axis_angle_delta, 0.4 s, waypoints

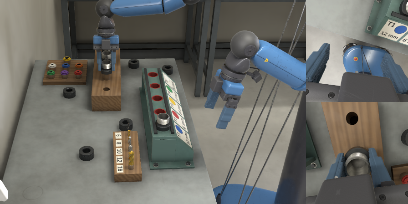R 641 -302 127, 4 26 -97, 99 -14 0, 42. L 385 216 233, 24 0 -97, 0 -100 0, 94. Base. Camera 805 1197 947, -19 -82 -54, -98 21 4

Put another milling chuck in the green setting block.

right position: -0.3 1.0 10.9; rotation: -0.43 -0.89 -0.16 0.4; gripper: 3.0
left position: 0.0 0.0 0.0
